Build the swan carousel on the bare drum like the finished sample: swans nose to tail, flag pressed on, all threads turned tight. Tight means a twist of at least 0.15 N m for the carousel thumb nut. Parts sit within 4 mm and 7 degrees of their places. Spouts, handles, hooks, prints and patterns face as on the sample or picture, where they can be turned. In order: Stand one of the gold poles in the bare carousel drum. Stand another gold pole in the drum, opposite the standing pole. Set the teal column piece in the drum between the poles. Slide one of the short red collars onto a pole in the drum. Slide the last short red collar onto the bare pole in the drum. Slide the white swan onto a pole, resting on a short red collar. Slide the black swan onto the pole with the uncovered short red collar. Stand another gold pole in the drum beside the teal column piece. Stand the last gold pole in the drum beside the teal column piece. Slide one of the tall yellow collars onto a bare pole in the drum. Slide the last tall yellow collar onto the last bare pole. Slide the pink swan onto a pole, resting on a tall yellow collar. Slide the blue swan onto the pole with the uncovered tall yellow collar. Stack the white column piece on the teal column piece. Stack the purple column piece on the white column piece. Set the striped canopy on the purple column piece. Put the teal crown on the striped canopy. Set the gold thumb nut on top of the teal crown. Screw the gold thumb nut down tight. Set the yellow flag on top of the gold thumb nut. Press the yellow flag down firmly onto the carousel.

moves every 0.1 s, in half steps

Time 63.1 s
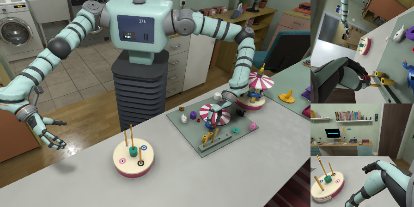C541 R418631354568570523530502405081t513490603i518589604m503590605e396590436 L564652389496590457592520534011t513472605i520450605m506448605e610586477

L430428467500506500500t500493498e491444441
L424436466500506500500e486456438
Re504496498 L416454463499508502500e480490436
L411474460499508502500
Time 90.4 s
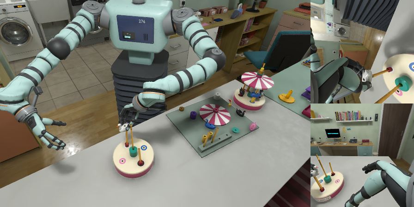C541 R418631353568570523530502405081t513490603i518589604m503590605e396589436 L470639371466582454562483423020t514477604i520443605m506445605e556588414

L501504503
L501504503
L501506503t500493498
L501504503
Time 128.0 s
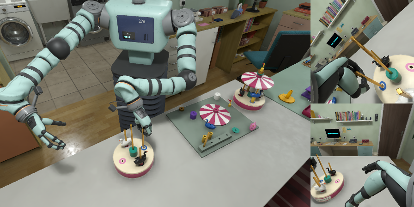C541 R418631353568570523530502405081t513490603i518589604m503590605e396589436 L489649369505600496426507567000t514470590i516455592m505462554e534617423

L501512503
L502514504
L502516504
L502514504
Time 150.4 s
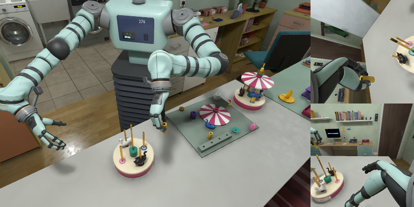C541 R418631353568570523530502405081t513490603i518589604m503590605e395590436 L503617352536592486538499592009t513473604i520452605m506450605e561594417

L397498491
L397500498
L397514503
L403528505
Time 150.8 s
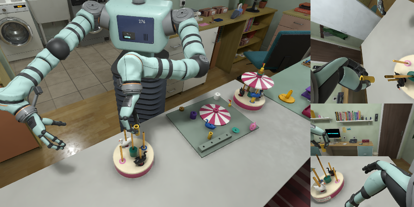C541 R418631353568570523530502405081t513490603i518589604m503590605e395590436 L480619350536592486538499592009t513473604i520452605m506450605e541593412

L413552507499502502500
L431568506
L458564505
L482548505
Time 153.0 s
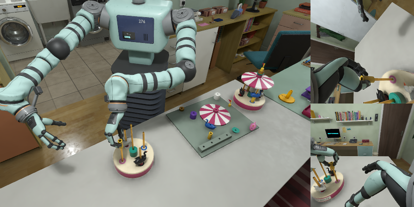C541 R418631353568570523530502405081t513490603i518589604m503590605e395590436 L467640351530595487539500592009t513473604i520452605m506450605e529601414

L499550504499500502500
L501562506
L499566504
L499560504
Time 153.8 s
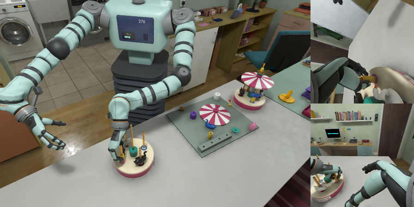C541 R418631353568570523530502405081t513490603i518589604m503590605e395590436 L467662352529595487539501592009t513473604i521452605m506450606e526610418

L501502503t500501500i499499500m500499500
Lt500501500i500499500m500499500
Lt500502500i500498500m500498500
Lt500502500i500497500m500497500
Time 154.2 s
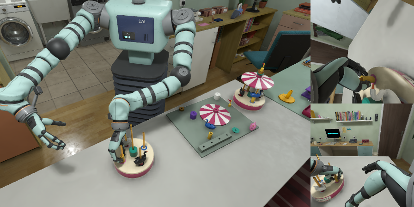C541 R418631353568570523530502405081t513490603i518589604m503590605e395590436 L467663352529595487539501592013t513475605i520450606m506449606e526610418

Lt500505500i500492500m500493500
Lt500504500
Lt500502500
hold
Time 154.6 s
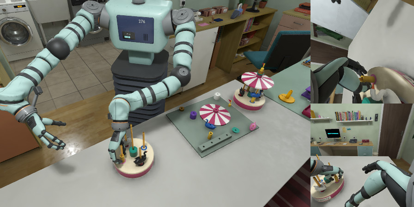C541 R418631353568570523530502405081t513490603i518589604m503590605e395590436 L467663352529595487539501592024t513479605i520442606m506442606e526610419

hold
L501484503
L501466503
L501438503e507474486
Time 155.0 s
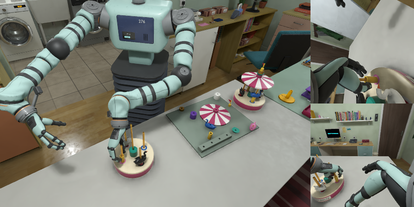C541 R418631353568570523530502405081t513490603i518589604m503590605e395590436 L466658352529595487539501592024t513479605i520442606m506442606e527609418

L502410501t500501500e511462481
L503396502
L503392502
L507392504501502498500
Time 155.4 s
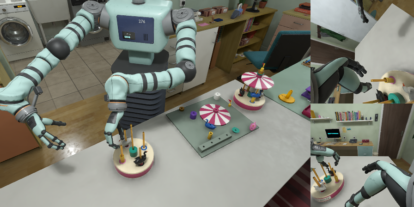C541 R418631353568570523530502405081t513490603i518589604m503590605e395590436 L467636352529595487539501592025t513480605i520442606m506442606e530601414

L516394508501504498500
L538404516500510500500
L559418523500516500500e568472493
L580440532499522497500
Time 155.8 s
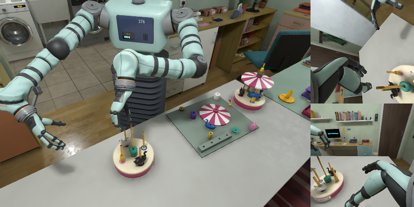C541 R417631353568570523530502405081t513490603i518589604m503590605e395590436 L476616356528595483548501588025t513480605i520442606m506442606e539594412

L594462537499526497500
L601482539499530497500
L603494540499530497500
L603500540501530498500
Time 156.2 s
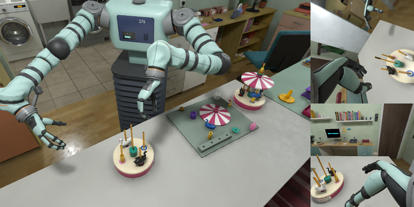C541 R418631353568570523530502405081t513490603i518589604m503590605e395590436 L498613364525594476566502575025t513480605i520442606m506442606e564594418

L602500542501530498500
L602500542499530497500
L603502540499530497500
L601510539501530498500e584494586
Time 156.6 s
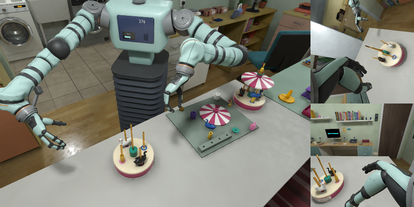C541 R418631353568570523530502405081t513490603i518589604m503590605e395590436 L520614373520593470582501557025t513480605i520442606m506442606e587592434

L597520539501528498500
L590540534499526497500
L582560531498524499500
L575570529498522499500
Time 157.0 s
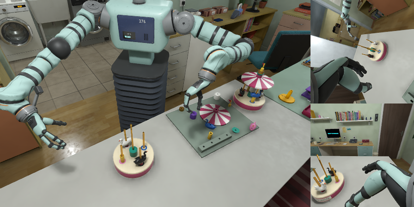C541 R418631354568570523530502405081t513490603i518589604m503590605e396589436 L539624380514593466592501540025t513480605i520442606m506442606e601592454

L572572529499522497500e524526569
L572572529499520497500e515532563
L569572530498520499500
L569572530498522499500
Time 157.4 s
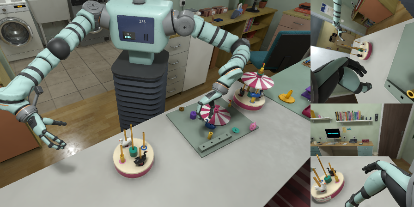C541 R418631354568570523530502405081t513490603i518589604m503590605e395590436 L554641386508593463597501524025t513480605i520442606m506442606e605598469

L568576529499520497500
L556582524498516496500
L541584518498514499500
L522566510
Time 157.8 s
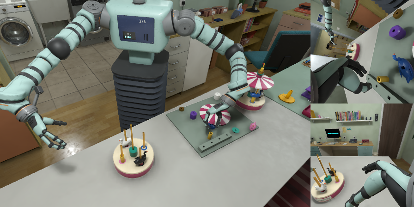C541 R418631354567570522530502405081t513490603i518589604m503590605e395590436 L566659390504592461599501513025t513480605i520442606m506442606e603608478

L507544504499502497500
L498522503
hold
hold
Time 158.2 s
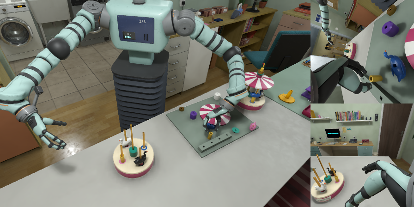C541 R418631354568570523530502405081t513490603i518589604m503590605e395590436 L566664390505592461599500512025t513480605i520442606m506442606e601612478

hold
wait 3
L497496501
hold
hold
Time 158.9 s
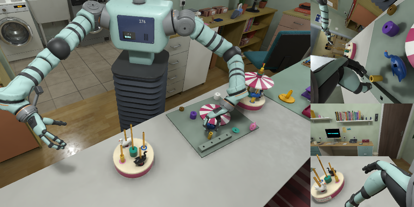C541 R418631354568570523530502405081t513490603i518589604m503590605e395590436 L566664390505592461599500513025t513480605i520442606m506442606e601612478

L498496503
hold
L499500502
L499506502
L499514502
L499524502
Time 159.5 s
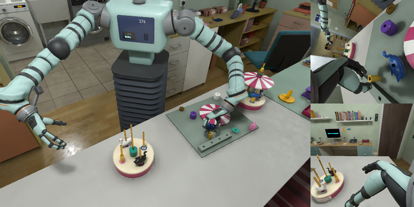C541 R418631354568570523530502405081t513490603i518589604m503590605e395590436 L566666390505592461599500513025t513480605i520442606m506442606e601613478

L498526503t500494500i500506500m500506500
L498520503
L498512503t500494500i500506500m500506500
L499504502t500495500i500507500m500507500
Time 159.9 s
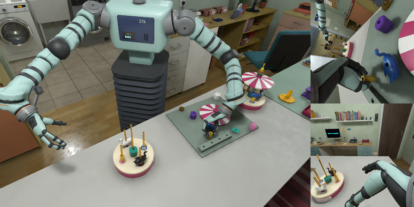C541 R418631354567570523530502405081t513490603i518589604m503590605e395590436 L566671390505592461599500513015t513475605i520447606m506447606e599616478

Lt500495500i500506500m500506500
Lt500500499i500507499m500502499
L501498503t500495498i499502499m499503498
Lt501490497i499503498m499504497
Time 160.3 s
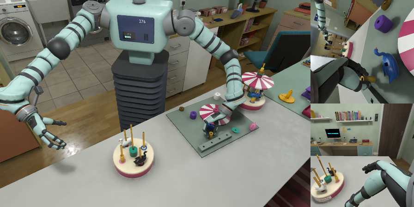C541 R418631354568570523530502405081t513490603i518589604m503590605e395590436 L566671390505592461599500513011t513475605i521452606m506450606e599616478

Li499502499
L498490503t501492498m500503499
L496478502
L488456499
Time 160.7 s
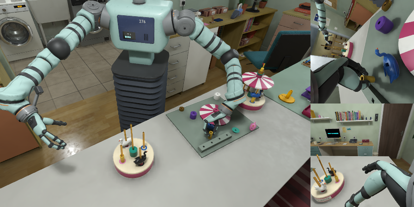C541 R418631354568570523530502405081t513490603i518589604m503590605e395590436 L566670390505592461599500513010t513473604i520451606m505450606e600615478

L472430495
L455416489i499504498
L440416486t501493498i499505498m500504498
L431420485t501492498m500505498
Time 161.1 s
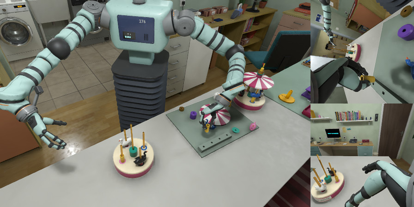C541 R418631354568570523530502405081t513490603i518589604m503590605e395590436 L557654388505592461599500513010t513473604i520451605m505450606e603607473

L426422484e495478451
Re503498499 L425426483t501491498
L420434482
L412450480
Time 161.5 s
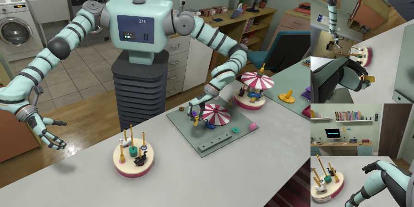C541 R418631354568570522530502405081t513490603i518589604m503590605e395590436 L540638383506592461599499513009t513473605i521451605m506450605e601602461

L405470477
L399486475
L396494476
L396496476e429532430
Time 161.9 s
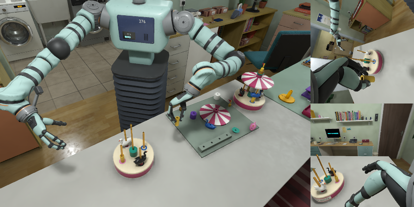C541 R418631353568570523530502405081t513490603i518589604m503590605e395590436 L519635377506592461599499513009t513473605i521451605m506450605e591605445

L397496477e423532436
L399496478
L399498478
L414498481
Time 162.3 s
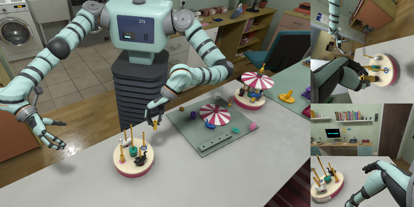C541 R418631353568570523530502405081t513490603i518589604m503590605e395589436 L496635371506592461599499513009t513473605i521451605m506450605e574610431

L438498487
L466498494
L488498499
hold
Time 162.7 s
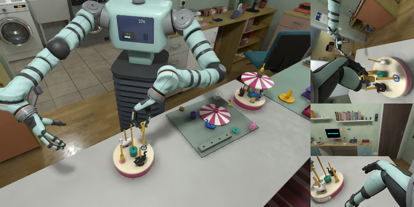C541 R418631353568570523530502405081t513490603i518589604m503590605e395589436 L487635369505592461599500513009t513473605i521451605m506450605e567611427

L501498503
hold
L500498500504500501500
L500502500514500500500
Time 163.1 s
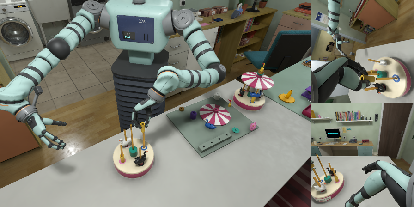C541 R418631353568570523530502405081t513490603i518589604m503590605e395589436 L487635369505593462599500513009t513473605i521451605m506450605e566610427

L500506500517500500500
L500506500510500499500
L499510502
L501514503501500498500
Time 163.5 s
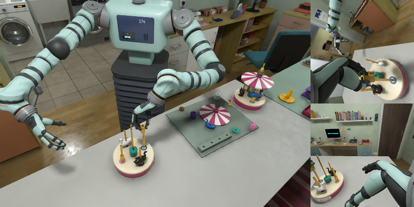C541 R418631353568570523530502405081t513490603i518589604m503590605e395589436 L487637368505595470599498513009t513473605i521451605m506450605e565610425

L501524503
L499540504
L501554503
L501566503
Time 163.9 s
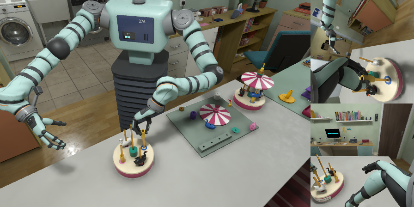C541 R418631353568570523530502405081t513490603i518589604m503590605e395589436 L487646369506595471599498513009t513473605i521451605m506450605e564614428

L499568502
L501560503e485536519
L501546503
L501530503
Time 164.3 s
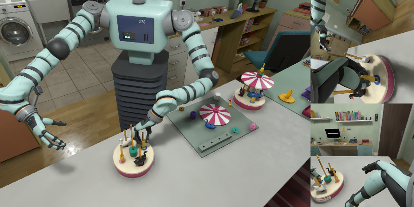C541 R418631353568570522530502405081t513490603i518589604m503590605e395590436 L487660368506595471599498512009t513473605i521451605m506450605e561621431

L501518503t501495499i499502500m500502500
Lt501500500i500501500m500501500
L499500502t500501500i500499500m500499500
L499498502t500502500i500498500m500498500
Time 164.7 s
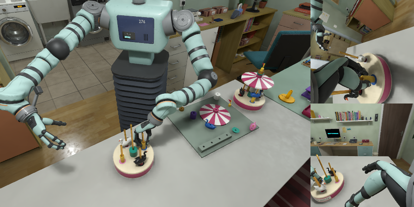C541 R418631353568570522530502405081t513490603i518589604m503590605e395590436 L487663369506595471599498513011t513474605i521451606m506450606e561622432

Lt500502500i500497500m500497500
Lt500502500i500497500m500497500
Lt500505500i500493500m500494500
Lt500503500
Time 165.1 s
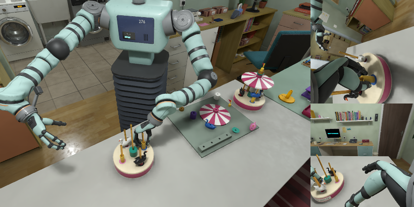C541 R418631353568570523530502405081t513490603i518589604m503590605e395590436 L487663368506595471599498513018t513477605i521447606m506446606e561622432

L501496503
hold
Lm500499499
L501490503
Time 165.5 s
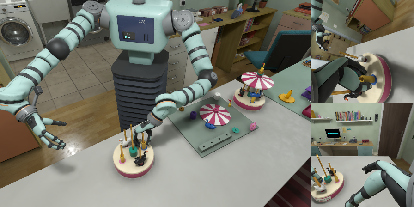C541 R418631353568570523530502405081t513490603i518589604m503590605e395590436 L487663369506595471599498513024t513479605i521442606m506442605e561622432

L501478503
L501452503
L499422502
L502402501t500504499i499496499m500496500
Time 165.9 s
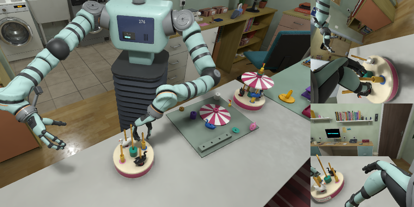C541 R418631353568570523530502405081t513490603i518589604m503590605e395590436 L487650369506595470599498513024t513479605i521442606m506442605e563618430

L507396504500502500500
L525408510500506500500i500496500
L554432517499510497500t500502500
L581458523498512496500
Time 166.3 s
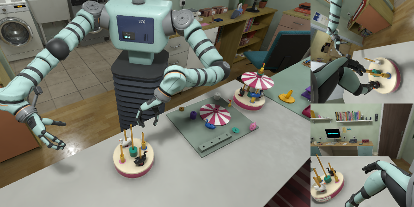C541 R418631353568570523530502405081t513490603i518589604m503590605e395590436 L495633371506595469600497507032t513483604i520438605m506438605e570607427

L597484527496516495500e570486543
L604496532496518495500e570492554
L606500533496518495500
L605500530496518495500
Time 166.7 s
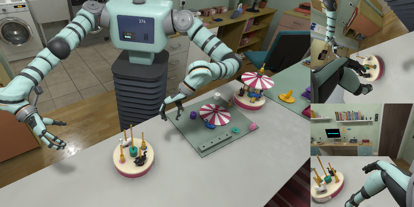C541 R418631353568570523530502405081t513490603i518589604m503590605e396589436 L518632377504594465600493495033t512483604i520437606m506438605e586604439

L604500529496520495500
L604500532494520494500
L604502532494518494500
L605500530496518495500
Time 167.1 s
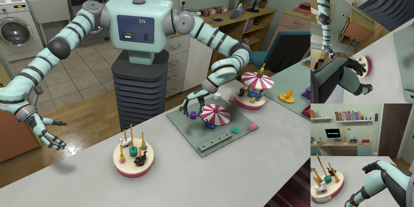C541 R418631353568570523530502405081t513490603i518589604m503590605e396589436 L541632383502592461598490481033t512483604i520437606m506438605e599598453

L607500531495518497500e534482561
Re499502502 L606500533495518497500e527488559
L604500532494518494500
L605500530494518494500
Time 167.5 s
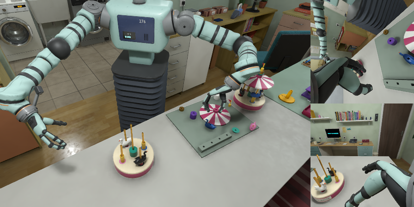C541 R418631354568570523530502405081t513490603i518589604m503590605e395590436 L564632390498590456594486468033t512483604i520437606m506438605e606594466

L605500530495518497500
L606500533495518497500
L606500533493518496500
L607500531493518496500
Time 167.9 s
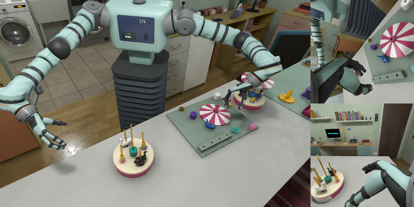C541 R418631354568570523530502405081t513490603i518589604m503590605e396589436 L586632396493588453588483455033t512483604i520437606m506438605e608592476

L606502533493518496500
L602514530495518497500
L596532529495516497500
L589550529495516497500
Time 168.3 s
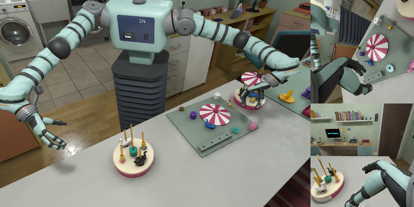C541 R418631354568570523530502405081t513490603i518589604m503590605e396589436 L608637402488586450581479445033t512483604i520437606m506438605e609592478

L583566527495514497500
L574576523495512497500
L565584522497510498500
L548578518498508496500
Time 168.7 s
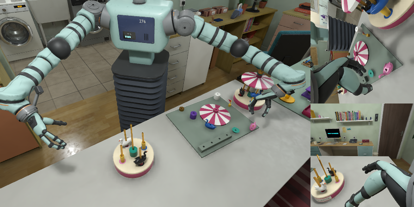C541 R418631354567570522530502405081t513490603i518589604m503590605e396589436 L623654406483584448575477438033t512483604i520437606m506438605e605600472

L523560513
L506538509
L501516506501500498500
hold
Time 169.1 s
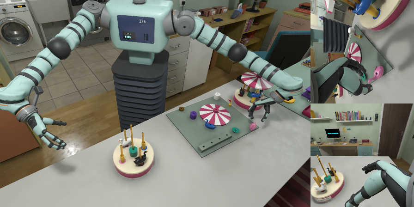C541 R418631354568570523530502405081t513490603i518589604m503590605e396589436 L625661407483584448574476437033t512483604i520437606m506438605e603604468

hold
L498496503
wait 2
L498504503500502500500
L498512503
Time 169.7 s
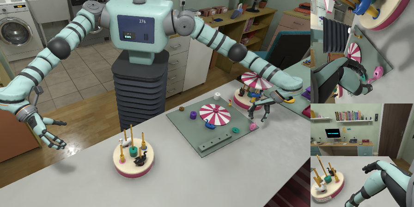C541 R418631354568570523530502405081t513490603i518589604m503590605e396589436 L625662407483584449574476437033t512483604i520437606m506438605e602604467

L499522502498502499500
L499534502
L498538503
L498536503t500497500i500504500m500502500
